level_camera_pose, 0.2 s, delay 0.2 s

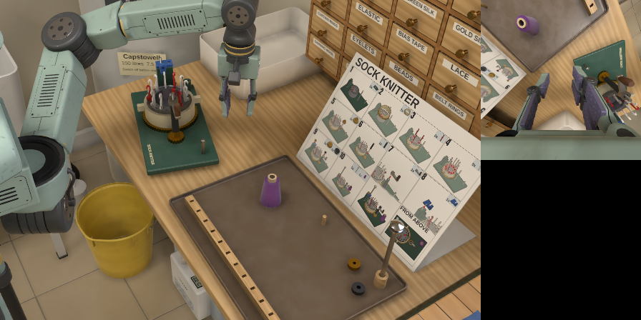R 8 816 1057, 0 100 0, -99 -1 14, 40. Base. Camera 1016, 1 68 73, 100 -2 0
R502704514500600500401499514040 B500500500

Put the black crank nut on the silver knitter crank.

R518705491500600500404500527040
